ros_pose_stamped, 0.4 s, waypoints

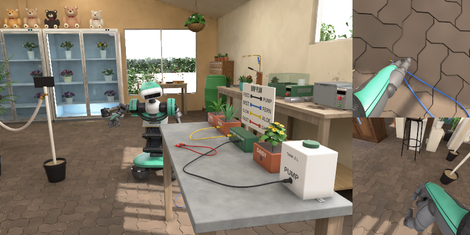R 536 -317 751, 42 20 -88, 9 -98 -18, 13, tips 17 27 107, 17 67 108, 6 43 75, -10 40 66, -21 39 60. L 338 341 90, 78 -8 -62, 54 -42 73, 31, tips 55 -104 75, 26 -144 96, 5 -157 97, -18 -145 98, -40 -123 85. Base. Camera 2778 401 1324, -98 -6 -21, -5 100 -2
right_pose: {position: {x: 0.5355, y: -0.3168, z: 0.7514}, orientation: {x: -0.970, y: -0.024, z: -0.220, w: 0.097}}
right_gripper: {position: 0.0132}
right_thumb: {thumb_x: 0.0174, thumb_y: 0.0269, thumb_z: 0.1066}
right_index: {index_x: 0.0172, index_y: 0.0668, index_z: 0.1079}
right_middle: {middle_x: 0.0065, middle_y: 0.0433, middle_z: 0.0745}
right_ring: {ring_x: -0.0098, ring_y: 0.0398, ring_z: 0.0660}
right_little: {little_x: -0.0215, little_y: 0.0389, little_z: 0.0599}
left_pose: {position: {x: 0.3380, y: 0.3413, z: 0.0905}, orientation: {x: 0.770, y: 0.468, z: 0.345, w: 0.263}}
left_gripper: {position: 0.0313}
left_thumb: {thumb_x: 0.0553, thumb_y: -0.1039, thumb_z: 0.0747}
left_index: {index_x: 0.0264, index_y: -0.1438, index_z: 0.0965}
left_middle: {middle_x: 0.0048, middle_y: -0.1565, middle_z: 0.0972}
left_ring: {ring_x: -0.0179, ring_y: -0.1446, ring_z: 0.0977}
left_little: {little_x: -0.0396, little_y: -0.1230, little_z: 0.0849}
base: {forward: 0.0000, left: 0.0000, turn_left: 0.000}

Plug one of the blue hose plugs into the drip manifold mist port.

right_pose: {position: {x: 0.5354, y: -0.3167, z: 0.7516}, orientation: {x: -0.970, y: -0.024, z: -0.220, w: 0.097}}
right_gripper: {position: 0.0133}
right_thumb: {thumb_x: 0.0173, thumb_y: 0.0267, thumb_z: 0.1067}
right_index: {index_x: 0.0168, index_y: 0.0672, index_z: 0.1082}
right_middle: {middle_x: 0.0058, middle_y: 0.0440, middle_z: 0.0747}
right_ring: {ring_x: -0.0099, ring_y: 0.0399, ring_z: 0.0666}
right_little: {little_x: -0.0213, little_y: 0.0388, little_z: 0.0599}
left_pose: {position: {x: 0.3378, y: 0.3413, z: 0.0904}, orientation: {x: 0.770, y: 0.468, z: 0.345, w: 0.262}}
left_gripper: {position: 0.0302}
left_thumb: {thumb_x: 0.0552, thumb_y: -0.1040, thumb_z: 0.0746}
left_index: {index_x: 0.0264, index_y: -0.1437, index_z: 0.0965}
left_middle: {middle_x: -0.0062, middle_y: -0.1534, middle_z: 0.1015}
left_ring: {ring_x: -0.0089, ring_y: -0.1474, ring_z: 0.0943}
left_little: {little_x: -0.0402, little_y: -0.1230, little_z: 0.0851}
